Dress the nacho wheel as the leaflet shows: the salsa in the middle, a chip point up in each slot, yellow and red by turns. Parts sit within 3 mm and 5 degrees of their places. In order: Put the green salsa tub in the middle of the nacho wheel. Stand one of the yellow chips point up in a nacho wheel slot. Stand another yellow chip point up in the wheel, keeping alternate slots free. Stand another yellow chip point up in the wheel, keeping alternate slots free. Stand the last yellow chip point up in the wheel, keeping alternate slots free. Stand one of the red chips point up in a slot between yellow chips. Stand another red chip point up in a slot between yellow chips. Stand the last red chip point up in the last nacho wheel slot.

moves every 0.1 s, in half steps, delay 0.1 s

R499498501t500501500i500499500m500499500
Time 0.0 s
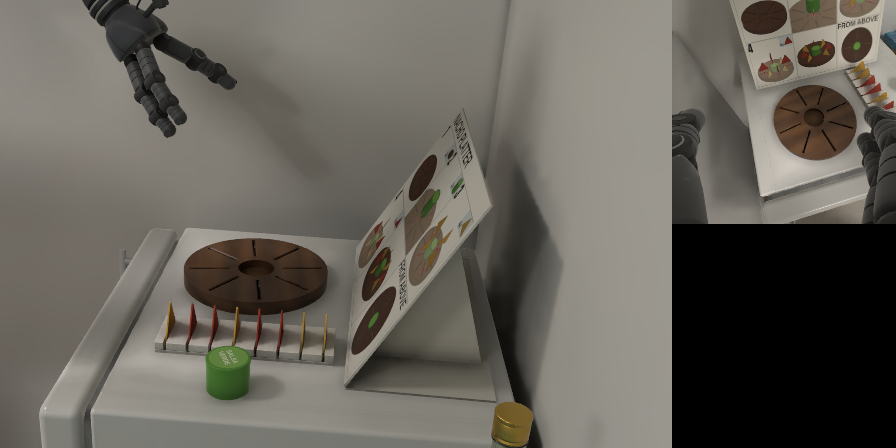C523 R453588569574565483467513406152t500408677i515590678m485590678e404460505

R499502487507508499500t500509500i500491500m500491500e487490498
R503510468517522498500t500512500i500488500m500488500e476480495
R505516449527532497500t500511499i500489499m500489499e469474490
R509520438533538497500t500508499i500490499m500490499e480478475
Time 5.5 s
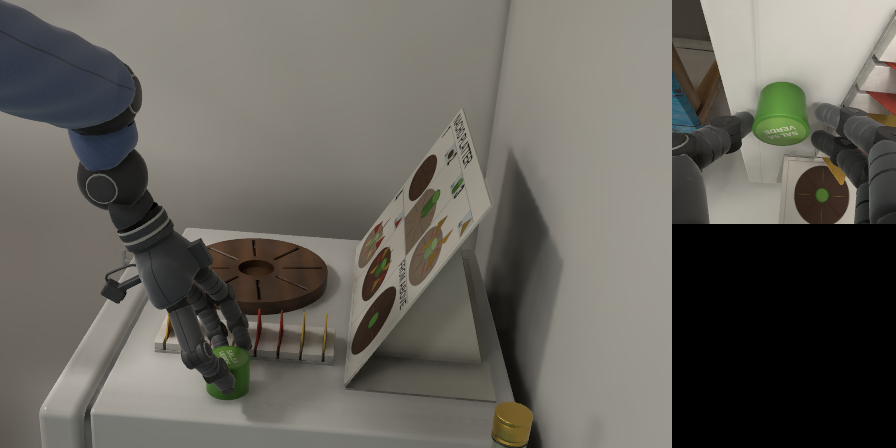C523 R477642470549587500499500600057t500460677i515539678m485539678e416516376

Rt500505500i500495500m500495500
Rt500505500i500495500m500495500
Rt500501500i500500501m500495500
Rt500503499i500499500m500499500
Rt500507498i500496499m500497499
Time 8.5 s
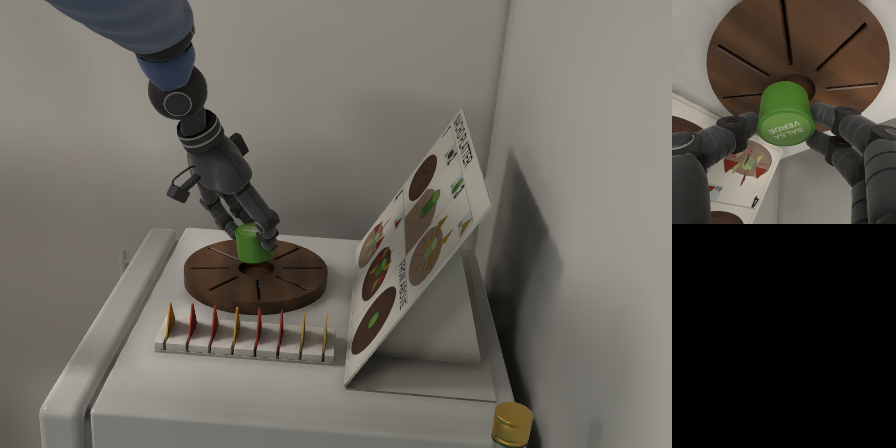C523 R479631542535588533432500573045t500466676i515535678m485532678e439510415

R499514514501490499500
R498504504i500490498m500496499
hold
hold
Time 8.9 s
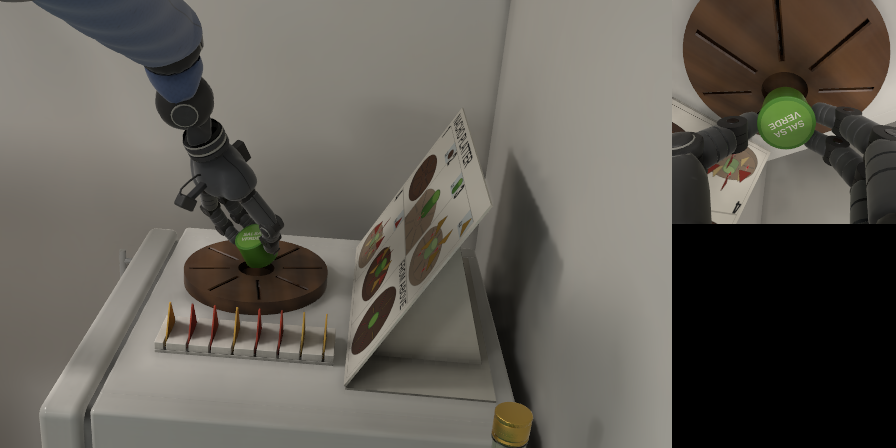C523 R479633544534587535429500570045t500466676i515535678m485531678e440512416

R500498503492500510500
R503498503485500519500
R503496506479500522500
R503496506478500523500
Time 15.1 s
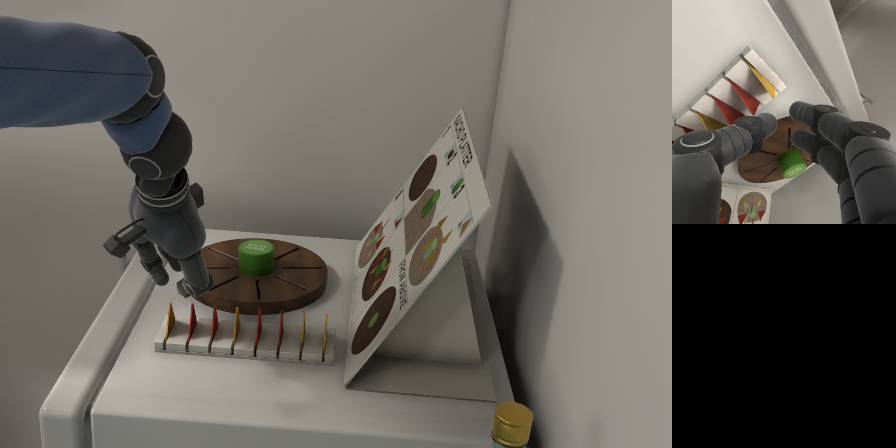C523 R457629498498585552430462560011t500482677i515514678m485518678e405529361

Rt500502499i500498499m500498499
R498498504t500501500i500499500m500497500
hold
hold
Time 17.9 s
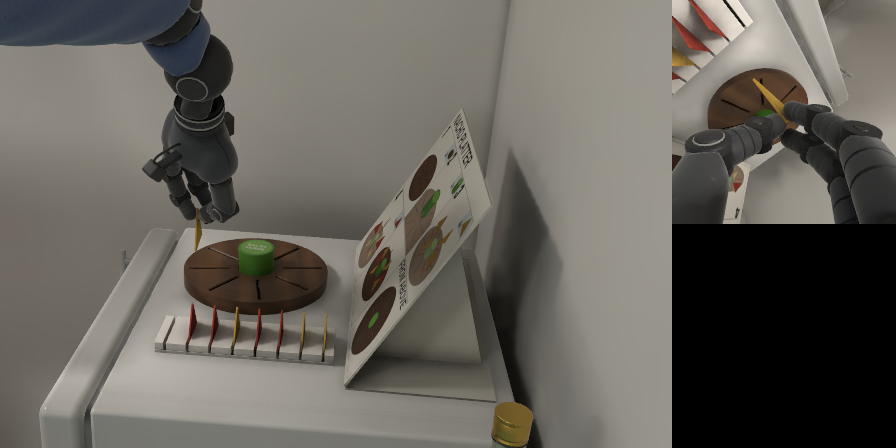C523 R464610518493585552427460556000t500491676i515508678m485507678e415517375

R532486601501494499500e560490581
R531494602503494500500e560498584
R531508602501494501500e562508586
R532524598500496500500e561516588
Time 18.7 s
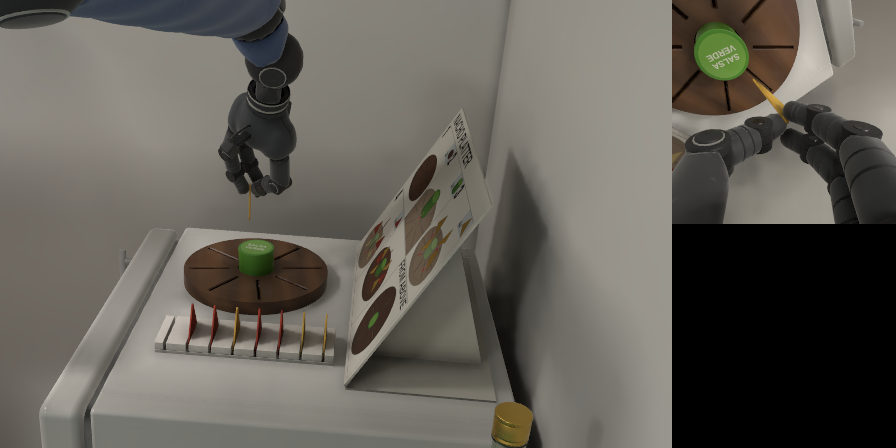C523 R477618559487585551423459549000t500491676i515508678m485507678e442517414

R506560519501496499500
R500542506e512526510
R497520503500498500500
R497504503
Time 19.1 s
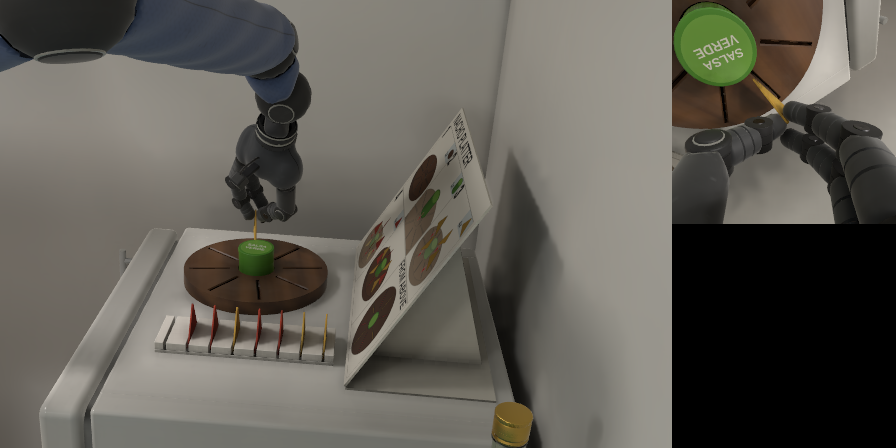C523 R479630563485585551422459547000t500491676i515508678m485507678e447525421

R499500501
hold
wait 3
R497500500
hold
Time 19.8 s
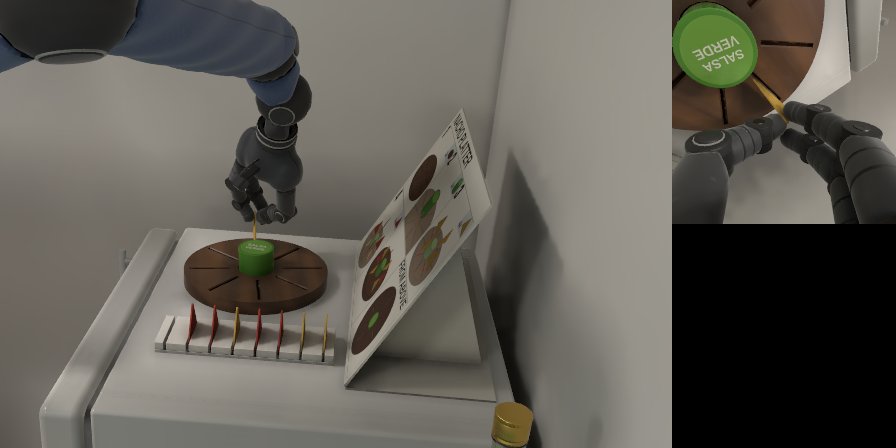C523 R479631563485585551422459546000t500491676i515508678m485507678e448525421

R499498501
hold
hold
R497504503500502497500
R496510501
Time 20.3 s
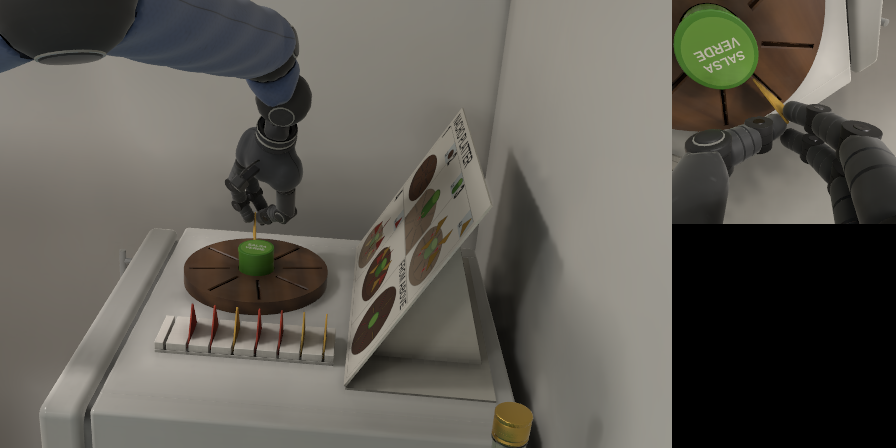C523 R479631562485585551422459546000t500491676i515508678m485507678e448525421

R496512501500502497500
R499512501
R499514501
R499514501
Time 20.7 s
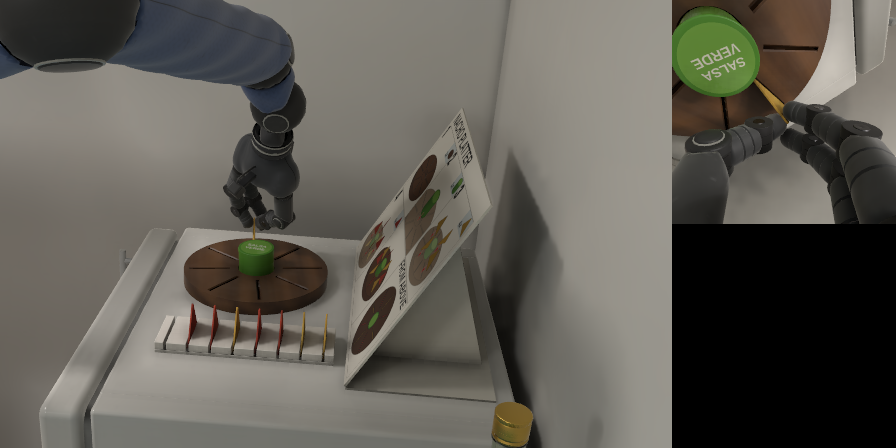C523 R478634562487585551422460547000t500491676i515508678m485507678e448527420

R497512503
R498508504
R499504501
R499500501
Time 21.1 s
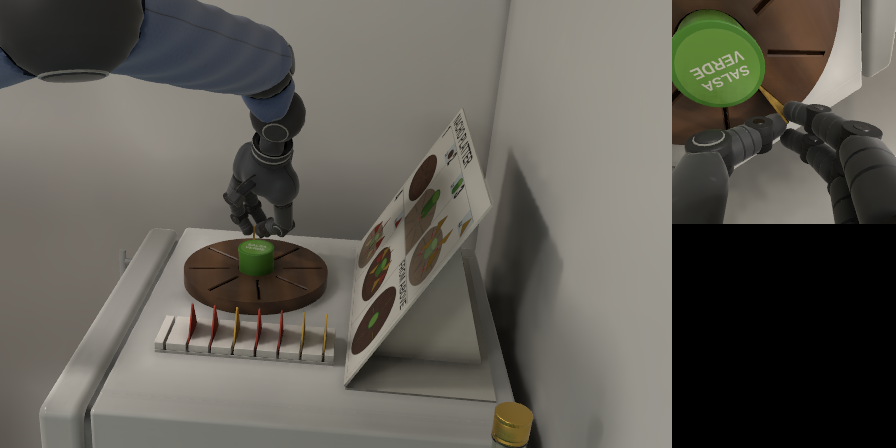C523 R478637563487585551422460547000t500491676i515508678m485507678e449529421

hold
hold
Rt500501500i500499500
R499500501t500499500i500499500
R499498501t500498500i500502500m500502500
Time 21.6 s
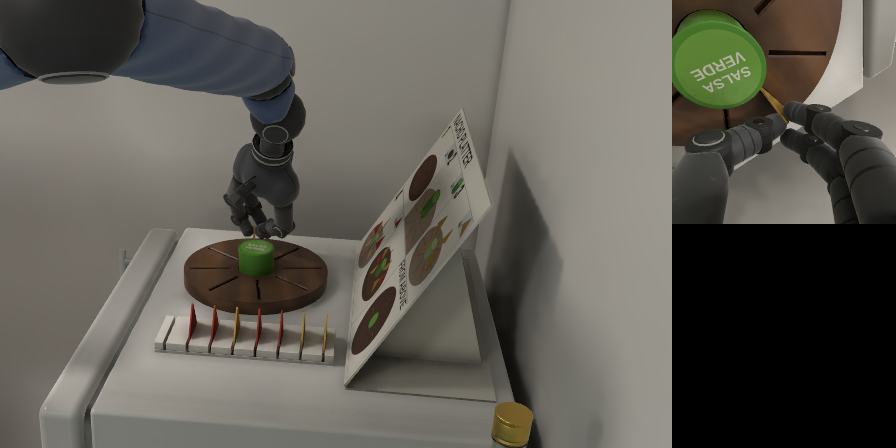C523 R479637562487585551422460547000t500491676i515508678m485507678e449529421

R499494501t500497500i500503500m500503500
R497476503t500496500i500505500m500505500
R497462497i500503500m500503500e490478492
R499464472500502500500i500501500e482478471
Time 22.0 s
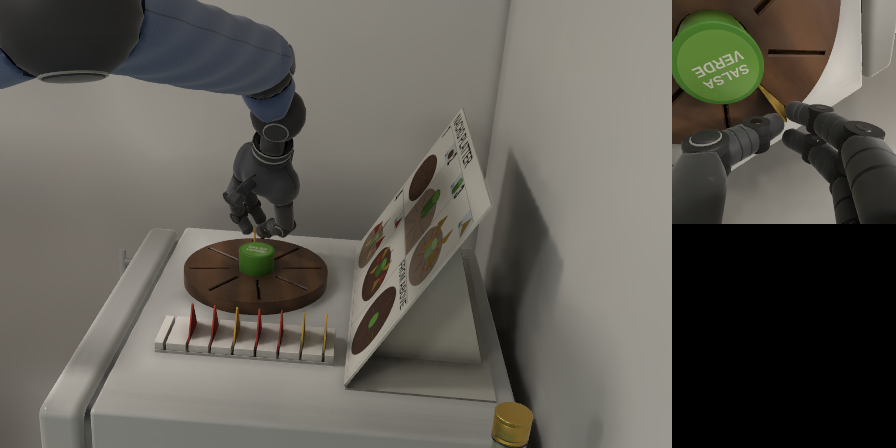C523 R479635562487585551422460547000t500488676i515511678m485510677e448528420

R498476445500504500500m500501500e474490445
R498482418500506500500e465498423
R499488404500506500500e457502412
R498492397501506499500e451504407
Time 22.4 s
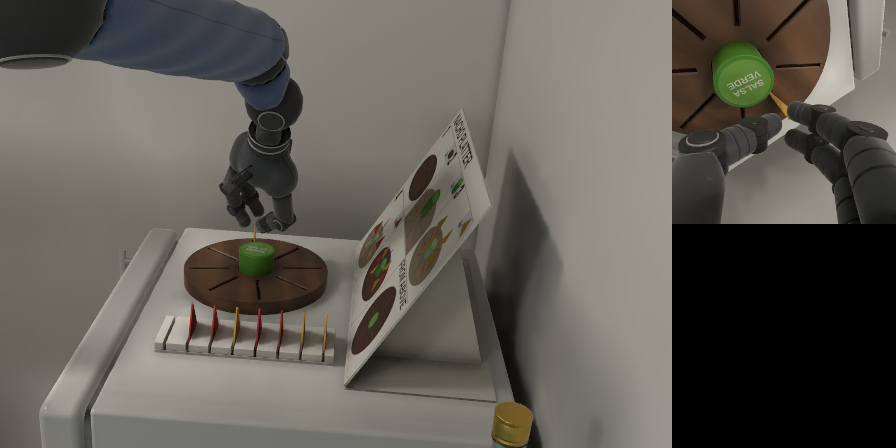C523 R479629551489585552423460550003t500486676i515512678m485512677e442525410

R498492399501506499500e448504410
R498494399500508500500e446506414
R498496399499506501500e446508420
R499498398500506500500e441508421
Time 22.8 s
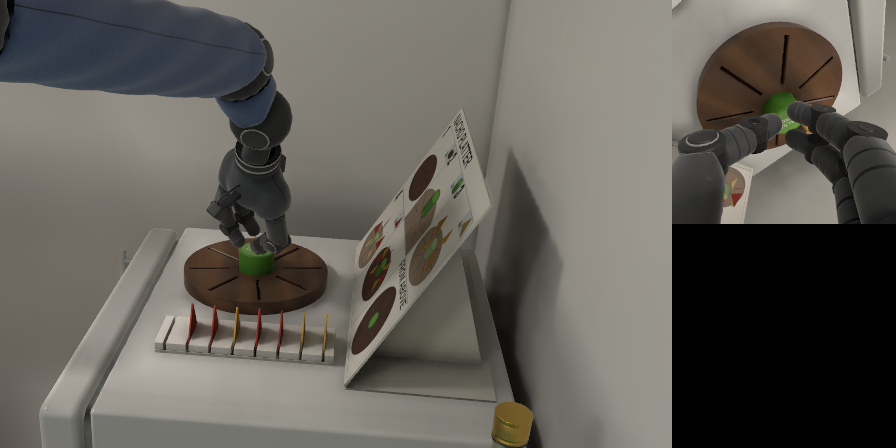C523 R479628528493584553425460553003t500486676i515512678m485512677e431525390

R499500398500506500500e440510425
R497502405500506500500e442512434
R500504416500506500500e449512444
R499506439500506500500
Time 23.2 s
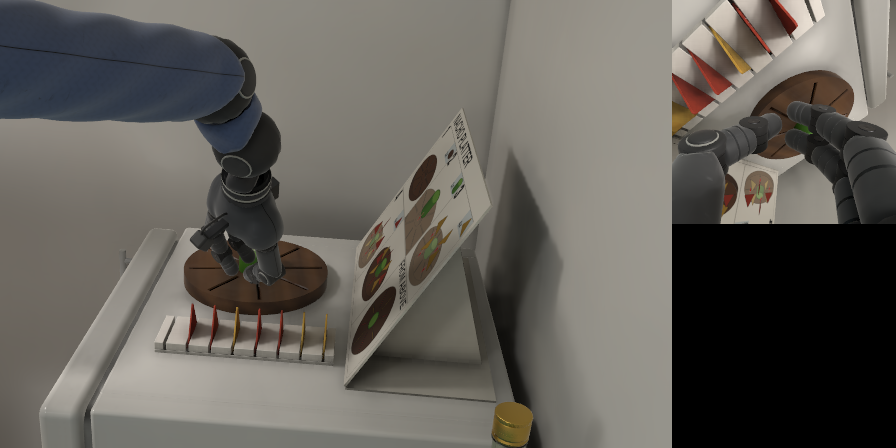C523 R479628506496584555428460556003t500486676i515512678m485512677e417527373

R499506463
R496504484499502501500
R499500499
hold
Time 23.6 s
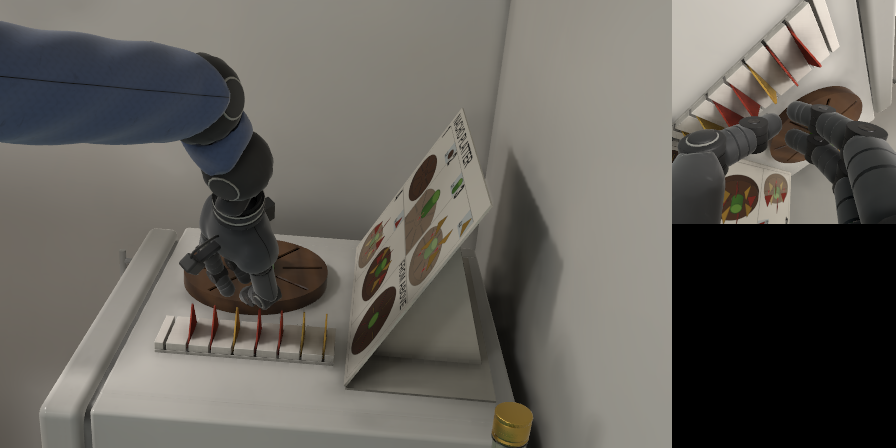C523 R479630496497583555430459559003t500486676i515512678m485512677e411529366

hold
R499510501
R499522501
R499522501
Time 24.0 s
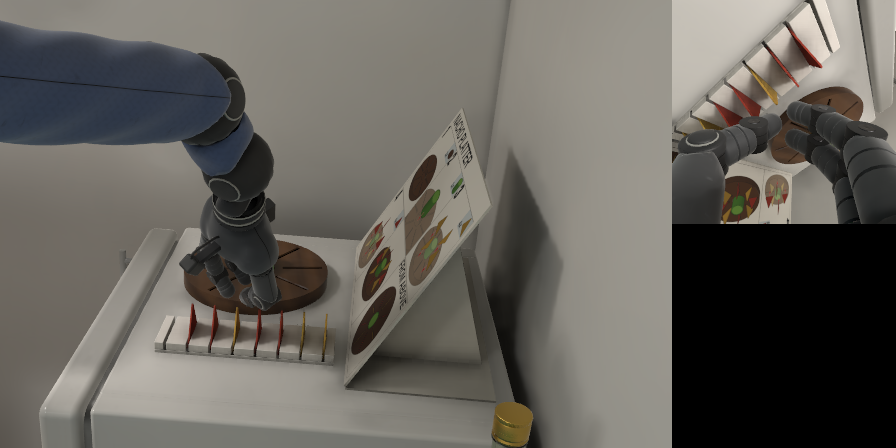C523 R479631496497584555430459559003t500486676i515512678m485512677e412529367

R499518501
R499514501
R497510503t500504500i500496500m500497500
R497508503t500505500
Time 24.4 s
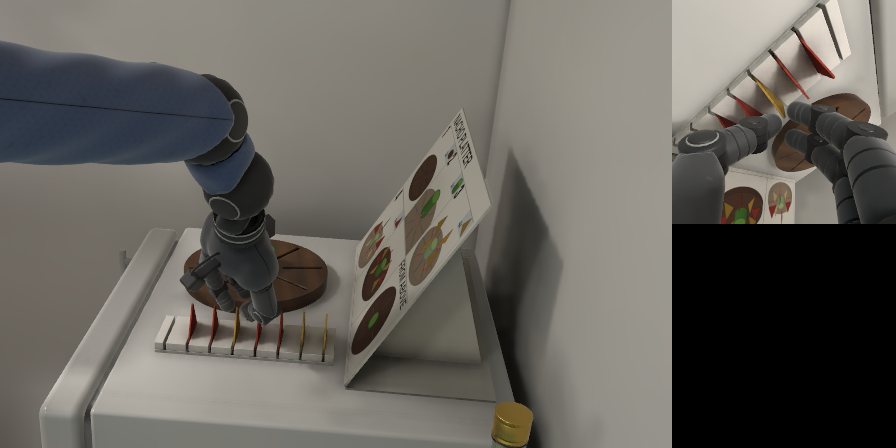C523 R479636495497584555430459559003t500486676i515512678m485512677e413532367

R499506501i500495500m500496500
R499502501t500501500i500500501m500499500
Rt500501499i500499499
hold
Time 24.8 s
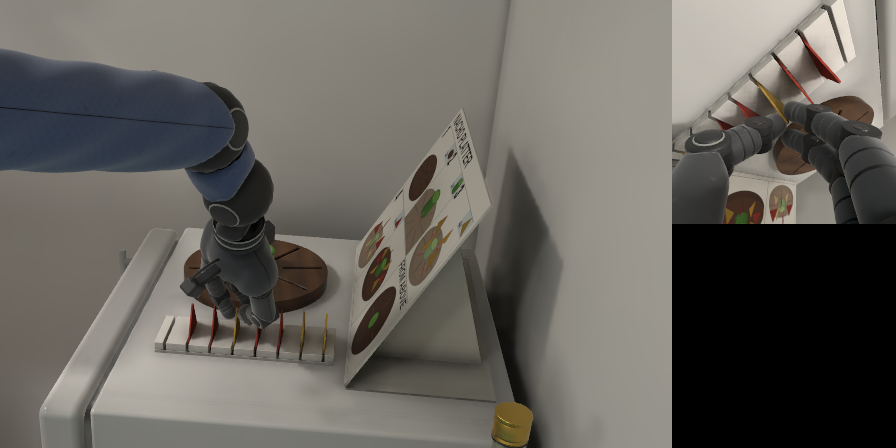C523 R479638496497584555430459559000t500491676i515509679m485509678e413533367

Rt500502500i500498499m500499500
hold
hold
R499482501e496490498
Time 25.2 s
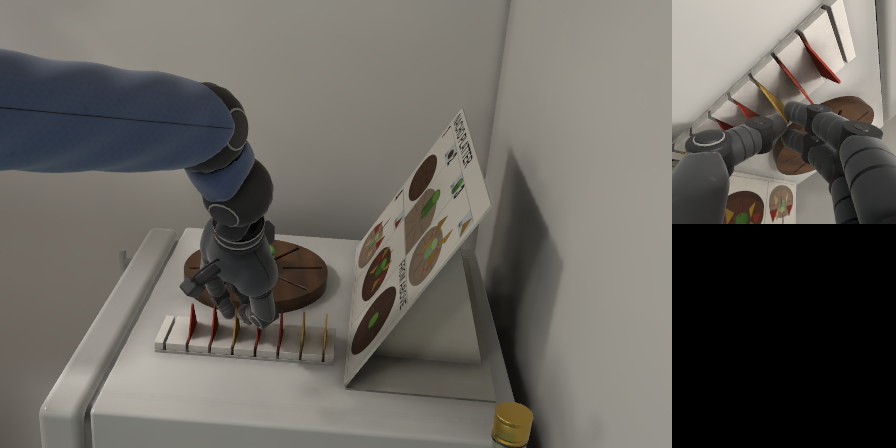C523 R479638496497584555430459559000t500492676i515509678m485508678e413533367

R498466504e492482497
R501456513500506500500e493486498
R506456524500516500500t500501499e497488503
R512464543500530500500
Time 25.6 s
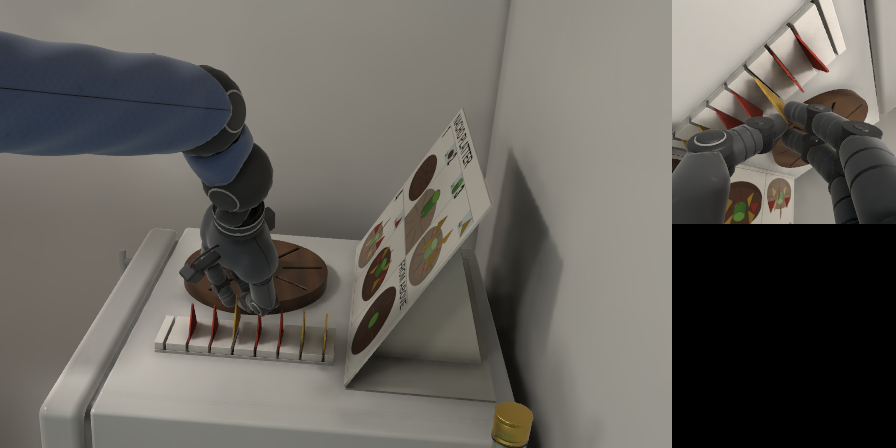C523 R479632496498584555431459560000t500492677i515509678m485508678e412530367

R518474562500544500500
R521482570500552500500
R522486572501554499500e536492540
R522488572501556499500e543484550
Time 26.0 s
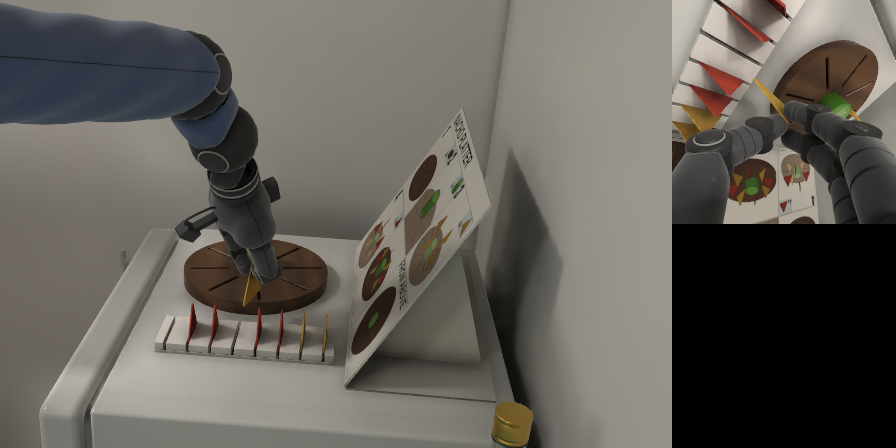C523 R484626508514584553452459578000t500492676i515509678m485508678e417528372

R521488573501554499500e551482565
R521492573500554500500e558478582
R522496575500556500500e563474599
R523500576501554499500e563472611
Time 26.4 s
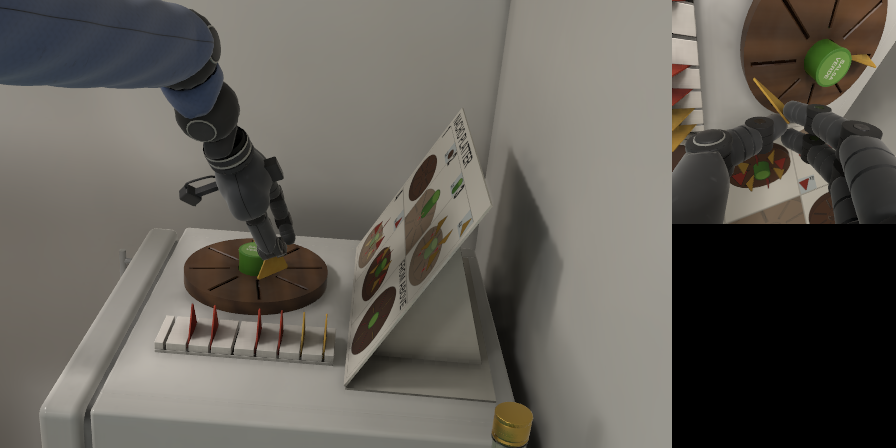C523 R489625523533584543487458590000t500492676i515508678m485508678e428523387

R522504575501554499500e562470628
R521510570500554500500
R521516565499552499500
R515522549499544499500
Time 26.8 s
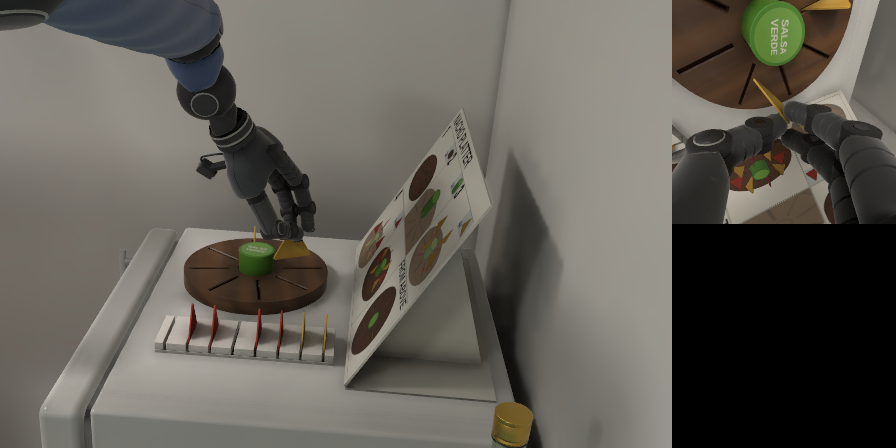C523 R495626538547584528524457587000t500492676i515508678m485508678e441516414

R507524529499534499500
R502516511499520499500
R498504504
hold
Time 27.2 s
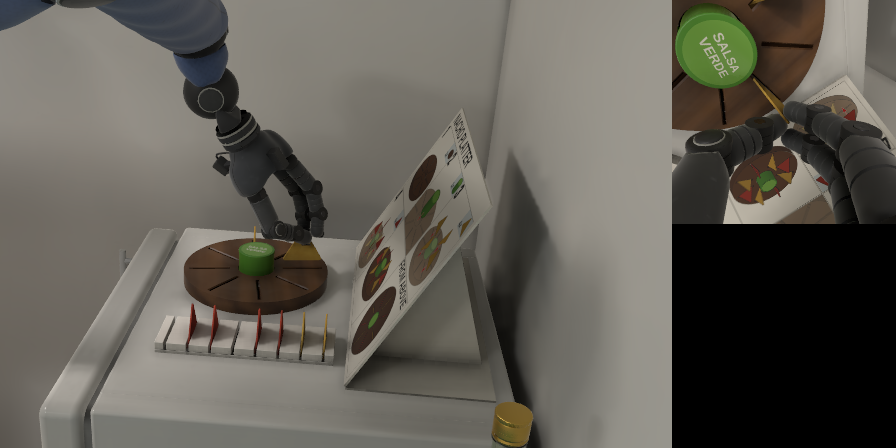C523 R498631545553584515545457578000t500492676i515508678m485508678e448516433

R497498503500500500500
Re500498500
hold
R499500501
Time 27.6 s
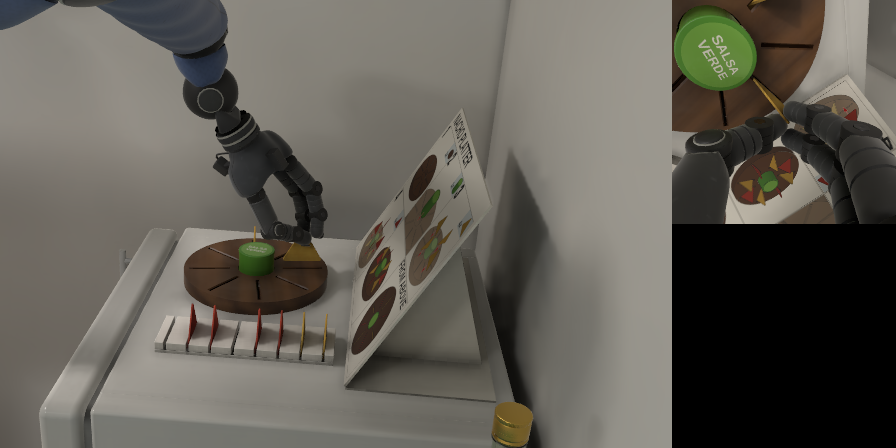C523 R498631545553584515546457578000t500492676i515508678m485508678e448515434

R496506498501498499500
R496510498
R497512500
R500512503
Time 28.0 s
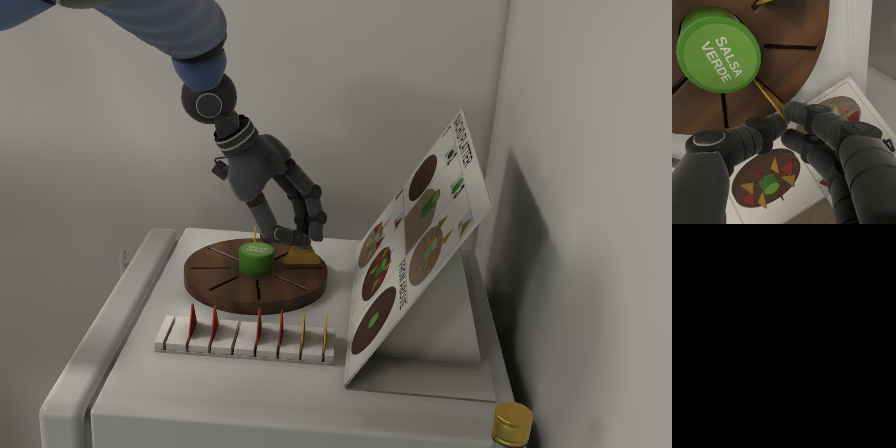C523 R497632545553583516545457578000t500492676i515508678m485508678e448516433

R498512504
R497512503
R499510501
R499508501
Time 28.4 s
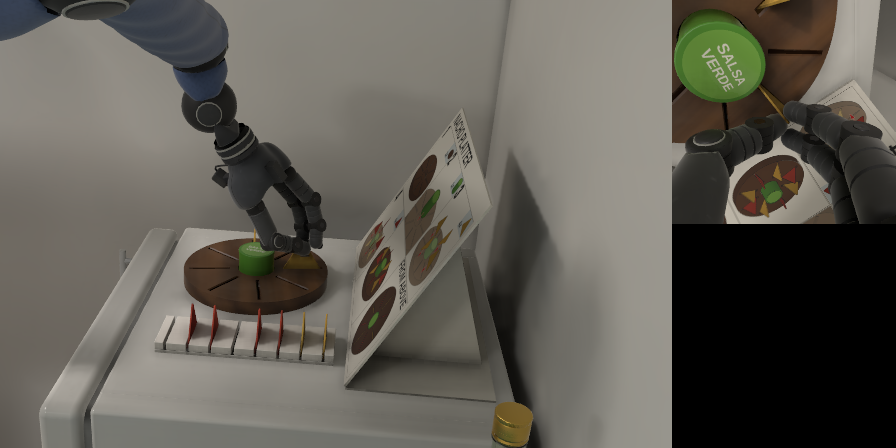C523 R497636545553583516545457578000t500492676i515508678m485508678e449518433

hold
hold
hold
Ri500499500
R499500501t500501500i500499500
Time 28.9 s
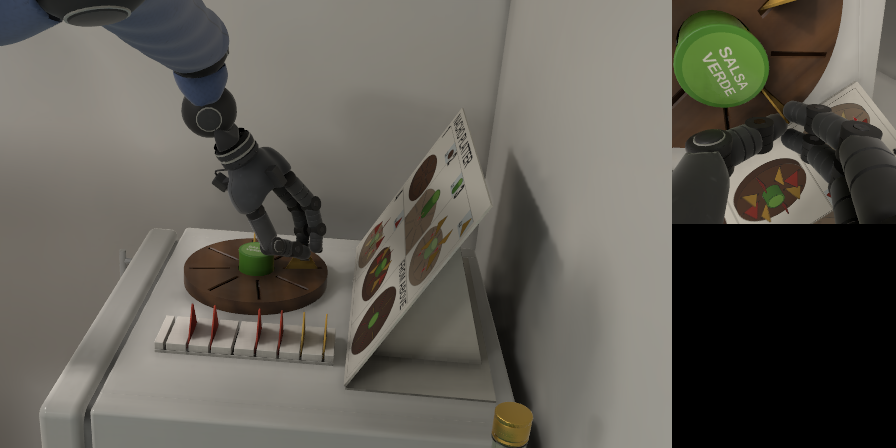C523 R497637545553583516545457578000t500492676i515508678m485508678e449520433

R499498501t500498500i500501500m500502500
R497494503t500497500i500503500m500503500
R497478503t500495500i500504500m500505500
R499464499500498500500t500499500i500501500m500501500
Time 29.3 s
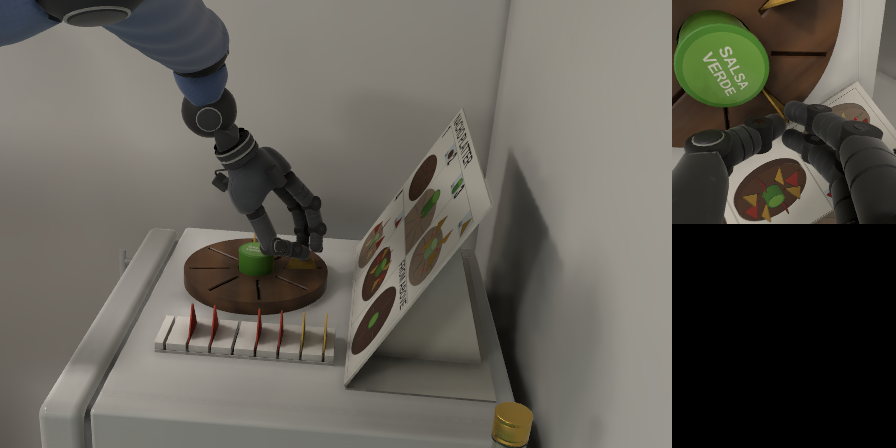C523 R497637545553583516545456578000t500490676i515510678m485509678e449519433

R499464482499486499500t500498500i500501500m500501500e480486451
R502476463499472499500i500501500e472504409
R503486446501460499500e462526375
R504492436501452499500t500499501m500501501
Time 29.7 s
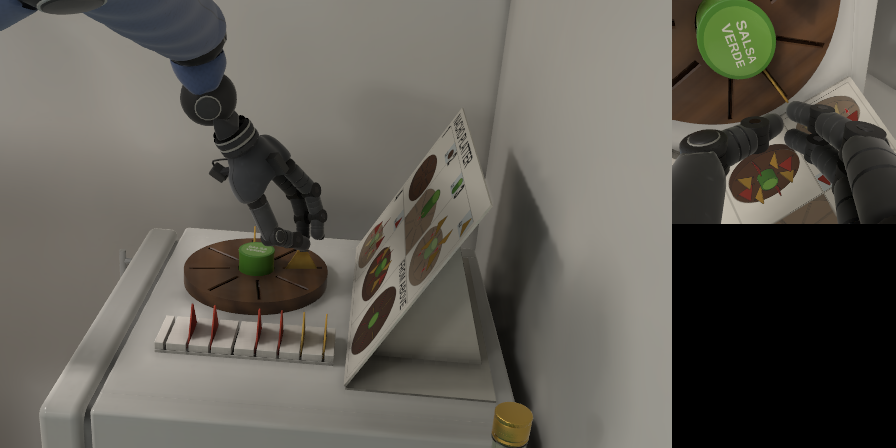C523 R498631541552583520536457583002t500488676i515512678m485511678e445517423

R506494435501450499500
R504496436500448500500t500499500
R504498436500448500500e443538390
R506498438501448499500e445532407
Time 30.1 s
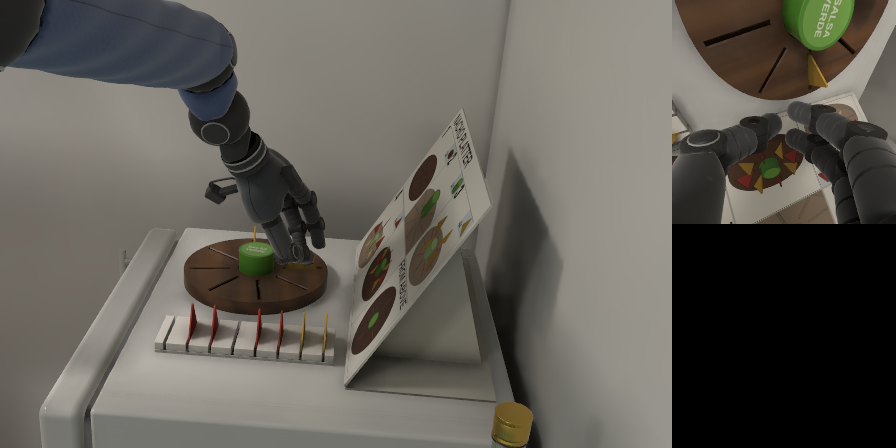C523 R499630527542583538504457590004t500486677i515513678m485513678e435524396

R507498437500448497500e449530420
R506500435500448497500e456526437
R507500437500448500500e464518449
R507500437500448500500e475510466
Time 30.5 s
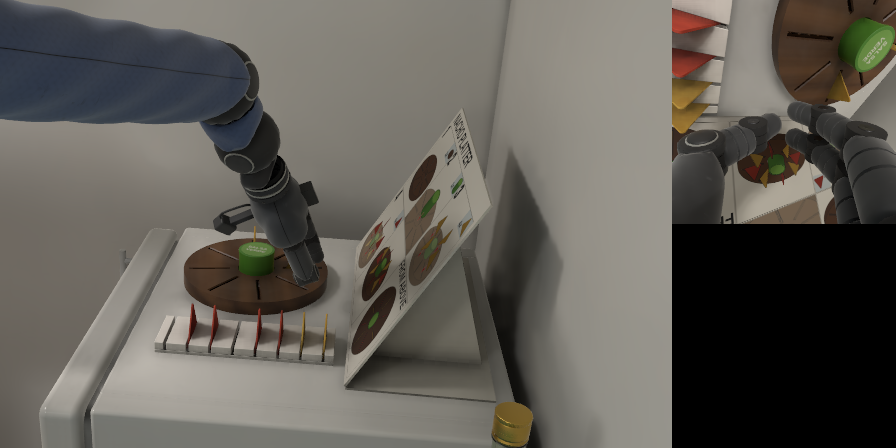C523 R500630511524582552465457583004t500486676i515513678m485513678e422530377

R507500439500450500500e484500482
R506498441500452500500
R505498452500458500500
R503498465499468499500
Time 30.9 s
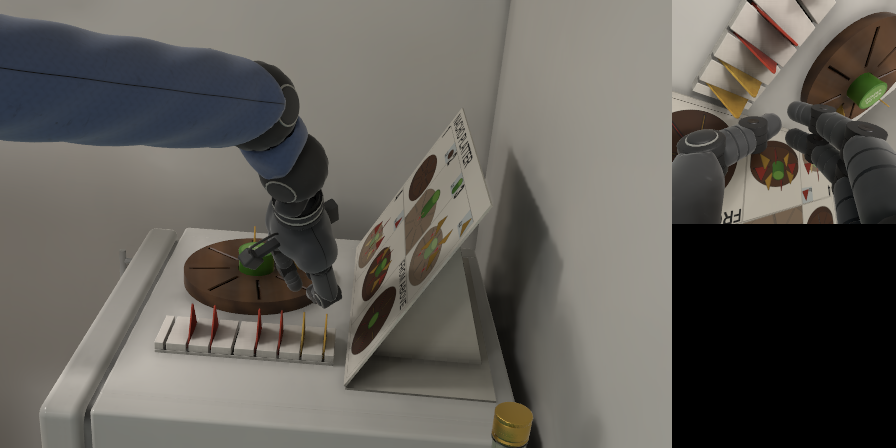C523 R501630500506582557439457567004t500486676i515513678m485513678e420529374

R501496483499484499500
hold
R499498501499500501500
hold
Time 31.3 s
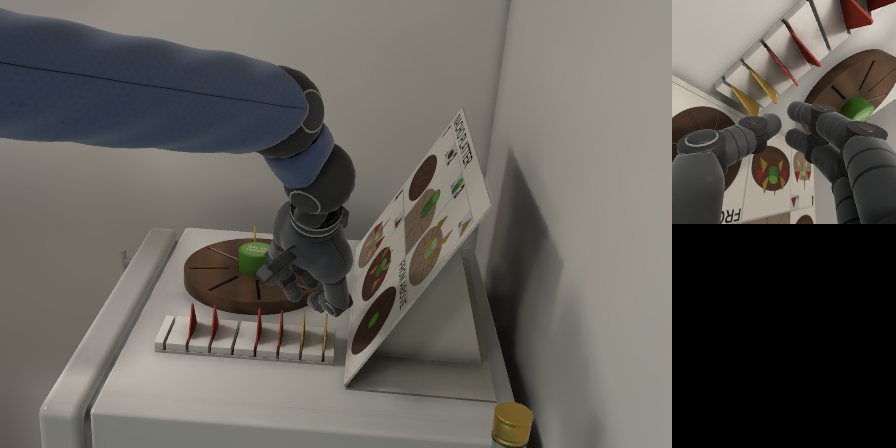C523 R501630495498582558430458558004t500486676i515513678m485513678e420528375

hold
hold
hold
R497510503
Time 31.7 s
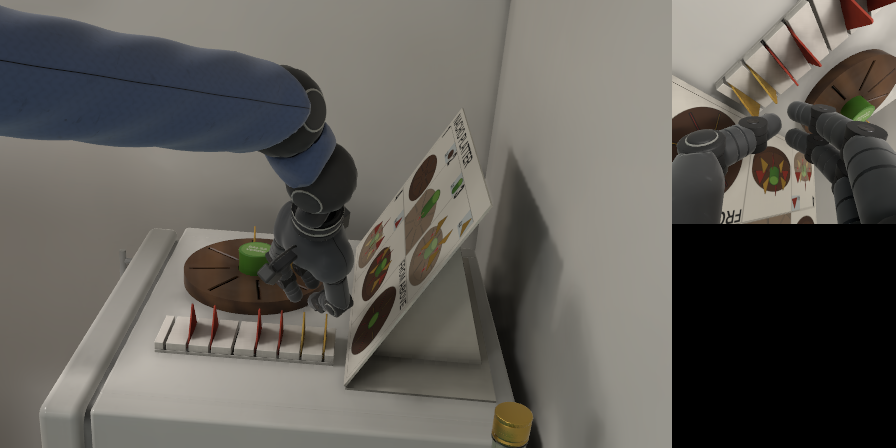C523 R502630495498582557430458558004t500486676i515513678m485513678e420528375

R497524503
R499524501
R499516501
R497514503
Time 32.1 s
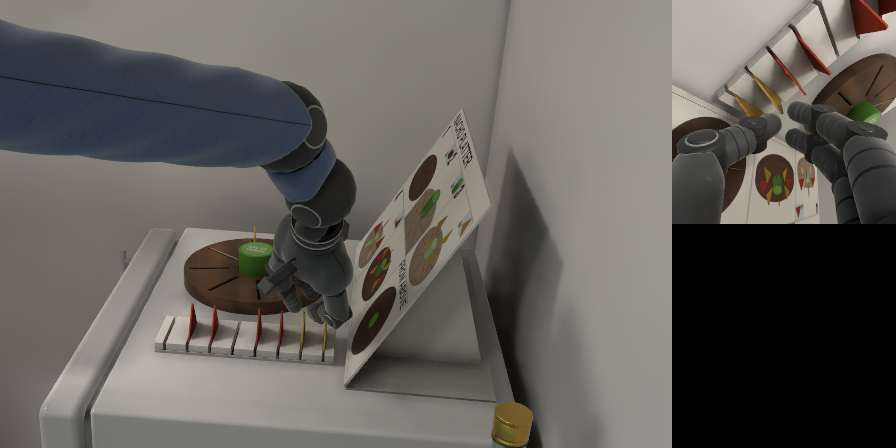C523 R502635494498582557430458558004t500486676i515513678m485513678e421530375

R497512503t500504500i500495500m500495500
R498508504m500494500e504500504
R500504503t500504500i500495499e504500504
Ri500498499m500498499
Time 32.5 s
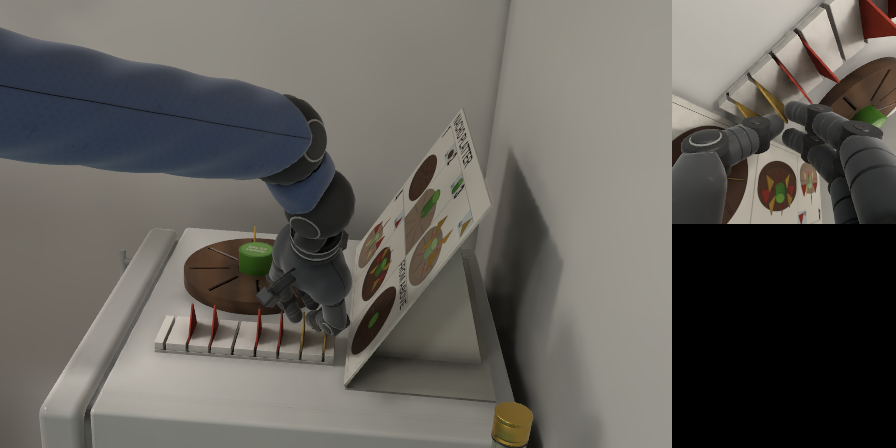C523 R502637495498582557430458558000t500489676i515509678m485508679e422531376

Rt500502499i500498499m500498499
hold
hold
R497482503t500501500
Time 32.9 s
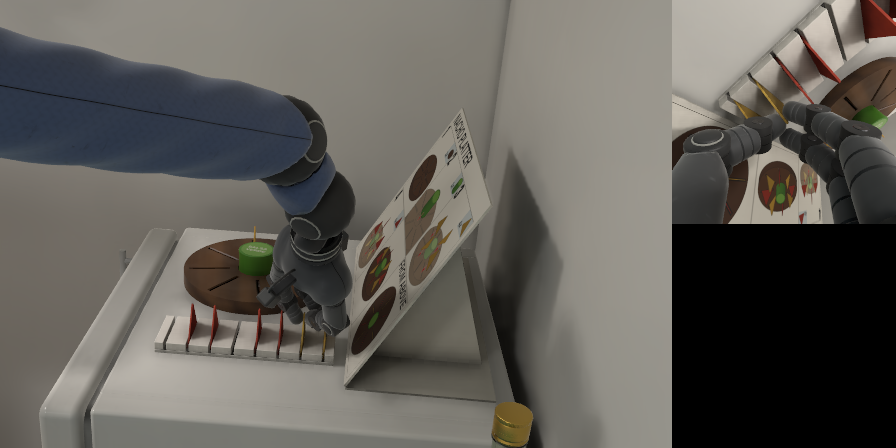C523 R502638495498582557430458558000t500491676i515508678m485506678e422531376

R497462503
R491440508500506500500
R484428518500516500500
R467430535500534500500e470484476
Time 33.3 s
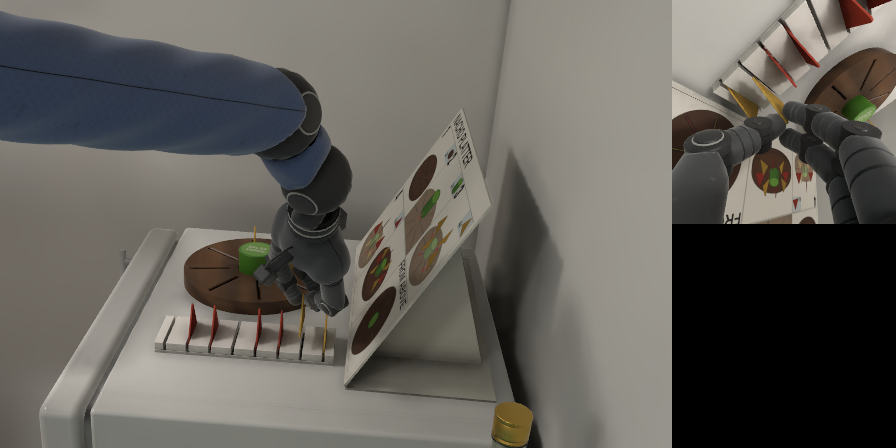C523 R501629496500582558432458560000t500491676i515508678m485506678e420528374

R449442554501546501500e471486477
R437456568501552501500e482490486
R433470572501552501500e497488503
R431484576501552501500e515482522
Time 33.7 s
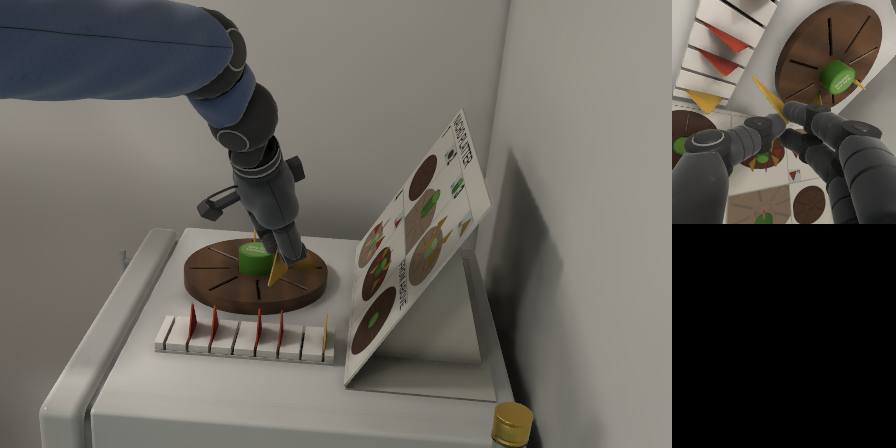C523 R490618507519582554458457580000t500491676i515508678m485506678e414524371

R433492578503552500500e529472544
R433500575503552500500
R433506575501550501500
R439516569500548500500e573482607
